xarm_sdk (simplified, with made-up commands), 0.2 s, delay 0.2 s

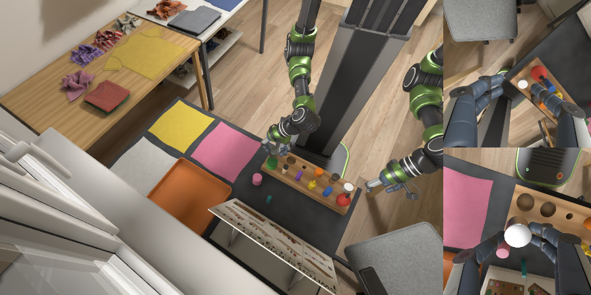R 402 -170 119, 1 -1 -100, -26 97 -1, 36, tips 0 -26 145, 12 27 146, -12 26 147. L 433 209 187, 0 0 -100, 57 -82 0, 45, tips 0 31 145, 12 -31 146, -12 -31 146. Base. Camera 933 -79 1000, -43 -29 -85, -46 88 -7
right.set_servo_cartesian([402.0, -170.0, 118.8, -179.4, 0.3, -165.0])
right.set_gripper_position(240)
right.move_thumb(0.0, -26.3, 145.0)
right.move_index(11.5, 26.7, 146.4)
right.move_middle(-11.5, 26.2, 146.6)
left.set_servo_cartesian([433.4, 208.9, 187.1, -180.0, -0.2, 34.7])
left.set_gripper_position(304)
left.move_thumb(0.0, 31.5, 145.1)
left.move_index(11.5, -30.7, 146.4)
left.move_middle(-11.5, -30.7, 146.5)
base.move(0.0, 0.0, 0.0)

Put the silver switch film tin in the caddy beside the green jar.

right.set_servo_cartesian([359.1, -158.3, 95.7, -179.6, 0.2, -164.2])
right.set_gripper_position(140)
right.move_thumb(0.0, -14.3, 142.0)
right.move_index(11.5, 16.7, 144.4)
right.move_middle(-11.5, 16.2, 144.4)
left.set_gripper_position(306)
left.move_thumb(0.0, 32.3, 145.1)
left.move_index(11.5, -30.2, 146.3)
left.move_middle(-11.5, -30.2, 146.4)
